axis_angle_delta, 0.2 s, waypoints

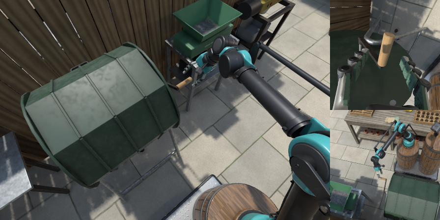R 435 682 990, -26 36 -90, 0 -93 -38, 70. Camera -14 295 1693, 28 39 -88, 79 -61 -2

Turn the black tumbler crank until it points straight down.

position: -0.1 0.2 -0.5
